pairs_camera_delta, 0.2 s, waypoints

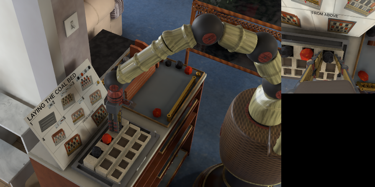R -107 138 1616, -1 68 73, 35 -68 64, 45. Base. Camera 1369, 1 -68 -73

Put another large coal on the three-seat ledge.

position x=+0 y=+0 z=+0 rotation rx=-0.1 ry=-0.1 rz=+0.1 grip=+4 | base forward=+0 left=+0 turn_left=+0.0
